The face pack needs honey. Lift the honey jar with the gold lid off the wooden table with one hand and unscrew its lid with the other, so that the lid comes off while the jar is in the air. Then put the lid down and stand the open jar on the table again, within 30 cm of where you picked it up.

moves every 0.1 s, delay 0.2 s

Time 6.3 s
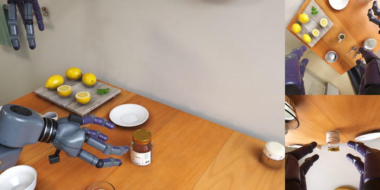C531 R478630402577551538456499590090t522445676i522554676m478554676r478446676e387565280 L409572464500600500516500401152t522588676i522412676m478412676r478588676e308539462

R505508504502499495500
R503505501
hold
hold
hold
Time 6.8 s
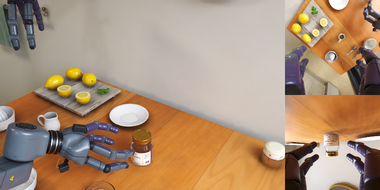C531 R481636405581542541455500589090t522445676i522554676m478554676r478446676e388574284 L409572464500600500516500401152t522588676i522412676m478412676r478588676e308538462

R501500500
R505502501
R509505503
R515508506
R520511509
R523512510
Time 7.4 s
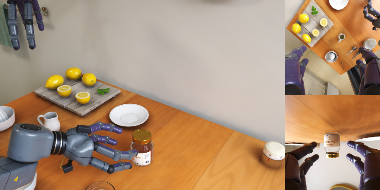C531 R484637405581542541455500589090t522445676i522554676m478554676r478446676e388576285 L409572464500600500516500401152t522588676i522412676m478412676r478588676e308538462

R521511510t500505500i500496500m500496500r500504500
R517509508t500506500i500495500m500495500r500505500
R514506506500500499500i500495500m500495500r500505500
R509504505t500505500i500495500m500495500r500505500
R505502503t500505500i500495500m500495500r500505500
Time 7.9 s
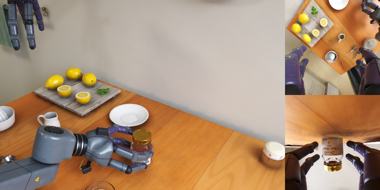C531 R496644411581543541455500589082t522450676i522551676m478551676r478449676e385585297 L409572464500600500516500401152t522588676i522412676m478412676r478588676e308538462

R502501501t500505500i500495500m500495500r500505500
Rt500505500i500495500m500495500r500505500
Rt500505500i500495500m500495500r500505500
Rt500505500i500495500m500495500r500505500
Rt500499500i500495500m500495500r500505500
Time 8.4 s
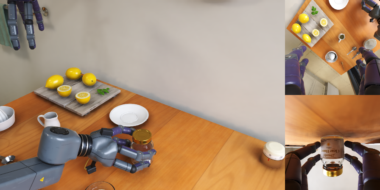C531 R498645412581542541455500589068t522457676i522544676m478544676r478456676e384588301 L409572464500600500516500401152t522588676i522412676m478412676r478588676e308538462

Ri500499500m500495500r500505500
Rt500508499i500489498m500489498r500511498
Rt500525494i500467490m500467490r500534490
Rt500539487i500448478m500449478r500552478
Rt500542484i500443474m500444474r500556474
hold
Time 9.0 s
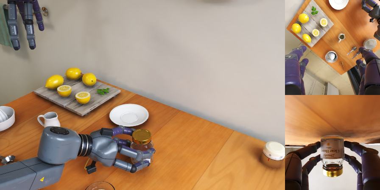C531 R498645412581542541455500589061t522460675i522540675m478538675r478461675e384588301 L409572464500600500516500401152t522588676i522412676m478412676r478588676e308538462

Rm500446475r500554475
L501500498500501500500t500496500i500504500m500504500r500496500
L504500493500504500500t500488500i500512500m500512500r500488500
L509501486500508500500t500488500i500512500m500512500r500488500
R500495500 L515503476500513500500t500491500i500511500m500511500r500489500
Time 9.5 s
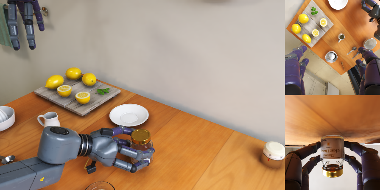C531 R498644412581542541455500589060t522461675i522540675m478537675r478463675e384588301 L409572464500600500515500401151t522585676i522415676m478415676r478585676e308538461

R499489500 L521505468500518500500t500494500i500511500m500511500r500489500
R499478498 L525506462500522500500t500495500i500511500m500511500r500489500
R498470497 L526505459500524499500t500495500i500511500m500511500r500489500
R492464495500500500500i500443474m500449477r500551477 L526506458500524499500t500493500i500511500m500511500r500489500e525494482
R484462494 L526507459500524499500t500492500i500511500m500511500r500489500
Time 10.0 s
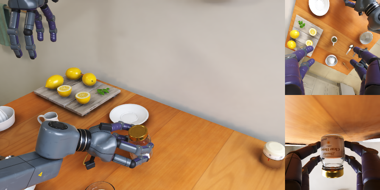C531 R497639412581542541455500589060t523461675i522540675m478535675r478465675e385585299 L420575448499600500482500402117t522570676i522434676m478434676r478566676e317537457

R478466491 L526507459500524500500t500491500i500511500m500511500r500489500
R471474489500500501500e503471473 L527508459500524500500t500491500i500512500m500512500r500488500
R466482487e502474473 L527510460499524499500t500491500i500512500m500512500r500488500
R463488485499500501500e501480473 L526510460499524499500t500491500i500511500m500511500r500489500
R460493485e500485473 L525511461500523499500t500491500i500505500m500505500r500495500
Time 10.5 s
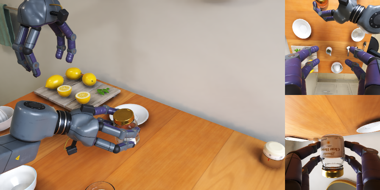C531 R486622408581542541455500589060t523461675i522540675m478535675r478465675e387570287 L436579425499600500439500421087t522557676i522451676m478451676r478549676e333536445

R459496484e499487474 L525513461500523499500t500489500i500504500m500504500r500496500
R461498484e499491478 L525515461500524499500t500499500r500498500
R464498486e498492480 L524518464500523499500t500491499i500517497m500517497r500483497
R469499488500500501500e498493485 L518520472500520499500t500496500i500501500m500501500r500499500
R476500491 L512520481500515499500t500495500
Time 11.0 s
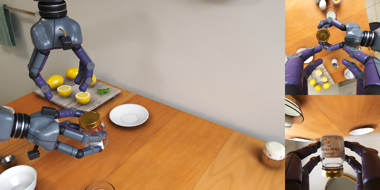C531 R466620400580543541455500589060t523461675i522540675m478535675r478465675e387562272 L449586405499600500412499453067t522545676i522460676m478460676r478540676e348539430

R484499494 L507515490500510499500t500499500
R490499496 L503510496500506499500
R495499498 L500505499
hold
hold
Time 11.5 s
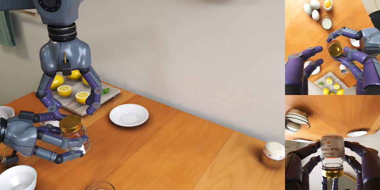C531 R454620395580544541455500589060t523461675i522540675m478535675r478465675e386560266 L456595396500600501403500478060t522540676i522461676m478461676r478539676e354544424

hold
hold
hold
hold
L499498499
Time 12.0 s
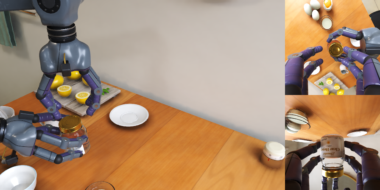C531 R454620395580544541455500589060t523461675i522540675m478535675r478465675e386560266 L455595396500600500403500477060t522540676i522461676m478461676r478539676e354544424

hold
L499499500500501500500
hold
L500500500
R499499499499500501500 L499500499500496500500t500498499i500504499m500504499r500496499
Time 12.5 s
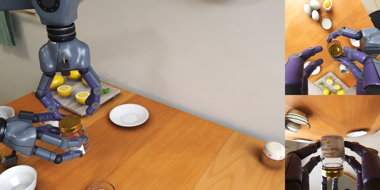C531 R454620395580544541455500589060t523461675i522540675m478535675r478465675e386560266 L455595396500600500402500478060t522540676i522461676m478461676r478539676e354544424

R498499499498500503500 L497501498500490500500t500492499i500512498m500512498r500488498
R497498499497500505500 L495504498500482500500t500497500i500505499m500505499r500495499
R496497498496500507500 L494507497499473500500t500501501i500497501m500497501r500503501
R496497498496500507500 L494509497499468500500t500503501i500494501m500494501r500506501e495496505
R497498499497500505500 L496510498500467500500
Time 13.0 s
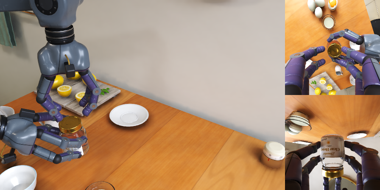C531 R453620394577550539455501589060t523461675i522540675m478535675r478465675e386558266 L454597395500600500409500458048t522535675i522468675m478468675r478532675e353544425

L497510499500468500500
L498511499500472500500
L499510500500479500500
R499498500 L499508499500486500500
L499506499500492500500t500495500i500505500m500505500r500495500
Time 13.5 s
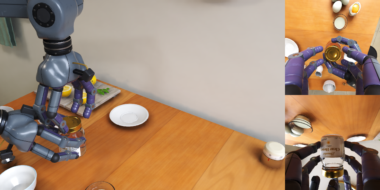C531 R452620394574556537455501589060t523461675i522540675m478535675r478465675e385555267 L452602394500600500444500417056t522537676i522463676m478463676r478537676e352543428

L499503499
L499501500t500495500i500505500m500505500r500495500
Lt500495500i500505500m500505500r500495500
Lt500495500i500505500m500505500r500495500
Lt500495500i500505500m500505500r500499500
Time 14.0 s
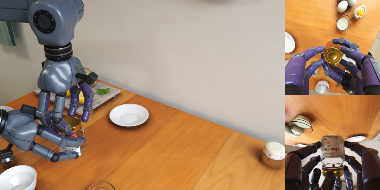C531 R452620394574556537455501589060t523461675i522540675m478535675r478465675e385555267 L452605394500600500457500410045t522532676i522468676m478468676r478532676e352544428

Lt500492498i500511497m500511497r500489497
Lt500477491i500532487m500532487r500467487
Lt500464483i500549474m500550474r500450474
Lt500461480i500552470m500553470r500447470
Lt499463481
Lr500449472
Lt498464482i500552471
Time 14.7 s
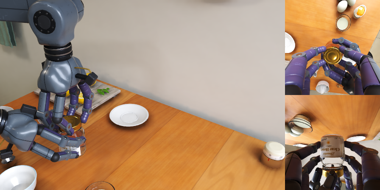C531 R452620394574556537454501589060t522461675i522540675m478535675r478465675e385555267 L452606394500600500456500410035t523526675i522472675m478472675r478528675e352544428

L501498500
hold
hold
hold
R499498500500500500500
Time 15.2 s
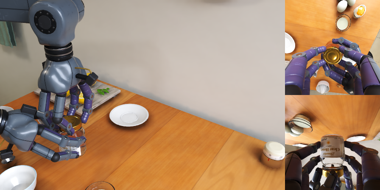C531 R452620394574556538454501589060t522461675i522540675m478535675r478465675e385555266 L452606394499600500456500410035t524526675i522472675m478472675r478527675e352544428

hold
L500498499
hold
R499500500t499537486i501448478m501454481r501546481
Rt500518496i500474494m500478494r500522494
Rt500499500i500500501m500500501r500500501
Rt500498500i500501500m500501500r500499500
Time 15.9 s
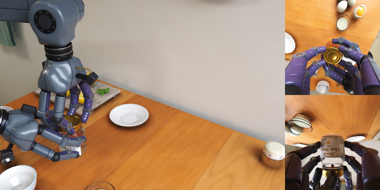C531 R453619394574556538453501588060t522461675i522540675m478535675r478465675e385555266 L452605394499600500456500410035t524526675i522472675m478472675r478527675e352544428

Rt500498500i500503500m500502500r500498500
Rt500498500i500503500m500503500r500498500
Rt500493500i500508500m500511500r500490500
Rt500492500i500506500r500489500
Rt500495500m500508500
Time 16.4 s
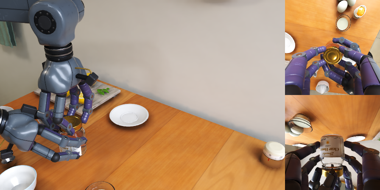C531 R452620394574556538454501589067t522457675i522543676m478538675r478461676e385555266 L452606394499600500456500410035t524526675i522472675m478472675r478527675e352544428

Rt500500501r500497500 Li501552470m501551471r501450472
Li501552470m501551471r501450472
R499500499501501498500r500501500 Li501552470m501551471r501450472
R498501498502501496500m500500501 Li501552470m501551471r501450472
R496502498504501494500 Li501552470m501551471r501450472
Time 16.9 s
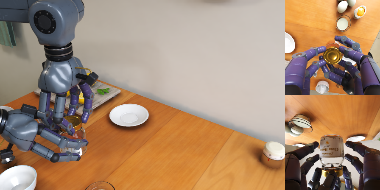C531 R452620394574556538454501589078t522451676i522548676m478548675r478451676e385555267 L452605394500600500457500410035t524526675i522472675m478472675r478527675e352544428

R496502498505501492500t500502499i500498500m500498500r500502500 Li501552470m501551471r501450472
R496501499504500493500t500505499i500495500m500495500r500505500 Li502552470m502551471r502450472
R498500499503500495500t500505500m500495500 Li502552470m502551471r502450472
R499500499t500505500i500495500m500495500r500505500 Li502552470m502551471r502450472
R499500500501500499500t500505500i500495500m500495500r500505500 Li502552470m502551471r502450472
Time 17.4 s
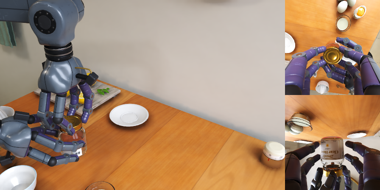C531 R451620394580545540455500590074t522454676i522547676m478547676r478453676e386559265 L453605394500600500457500410035t524526675i522472675m478472675r478527675e352544428

Rt499500500i500495500m500495500r500505500 Li502552470m502551471r502450472
Rt500499500i500495500m500499500r500505500 Li502552470m502551471r502450472
Rt500503500m500496500 Li502552470m502551471r502450472
Rt500521496i500475494m500473494r500527494 Li502552470m502551471r502450472
Rt500536489i500454483m500453482r500547482 Li502552470m502551471r502450472
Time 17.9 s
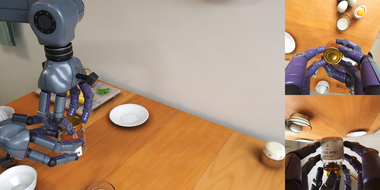C531 R451620393581543540456500590065t522457676i522541676m478542676r478458676e387561264 L452606394500600500457500410035t524526675i522472675m478472675r478527675e352544428

Rt500543483i500444474m500443473r500557473 Li502552470m502551471r502450472
Rt500541484m500444474r500556474 Li502552470m502551471r502450472
Rr500555475 Li502552471m502551472r502450472
Li502552471m502551472r502450472
L500498500499496500500i502552471m502551472r502450472
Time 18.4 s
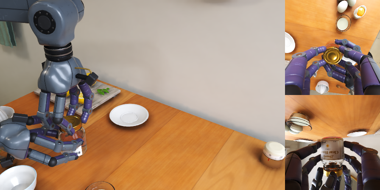C531 R451620393581543540456500590059t522460675i522539675m478539675r478461675e387561264 L452606394500600500457500410035t524526675i522472675m478473674r478527675e352544428

L500498500499490500500i502552471m502551472r502450472
R499499500500502499500 L500498500500482500500t497464482i502551471m502551471r502450472
R499499499500504499500 L500497500500473500500i503551471m503551471r503450472
R499499499501505500500i500447477m500447477r500556474 L500497500500461500500i503551471m503551471r503450472
R499499500501506500500 L500497501500451500500i503551471m503551471r503450472
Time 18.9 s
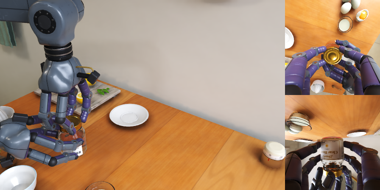C531 R451620394581543540456500590058t522460675i522538674m478538675r478460676e387560265 L452606394500600500470500405035t523526675i522473675m478472675r478527675e352544428

R498500500501508499500 L500498501499447500500i503551471m503551471r503450472e498493497
R498500500501507499500 L500498501499448500500i503551471m503551472r503450472
R498499500501506499500 L500497501500449500500i503551471m503551472r503450472
R499499500501506499500 L500497501500450500500i503551471m503551471r503450471
R499500500501506499500e500499511 L500497501500450500500i503551471m503551472r503450472
